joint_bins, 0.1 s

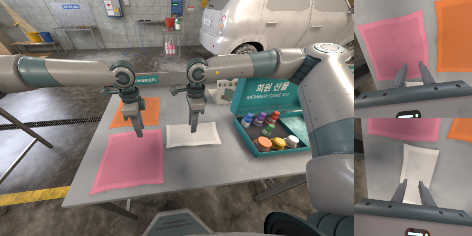R joints 103 34 -99 117 -76 85 -8, 495 -127 925, -10 -1 -100, 100 -1 -10, 40. L joints 104 33 -100 116 104 -83 -9, 497 114 925, -9 0 -100, 100 -1 -9, 40. Torso joints 622. Base. Head -7 45. Camera 137 -10 1350, 70 -8 -71, -12 -99 0

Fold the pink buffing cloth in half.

128 119 129 131 126 126 139 80 131 139 125 139 124 129 129 80 128 128 128 128 128 128
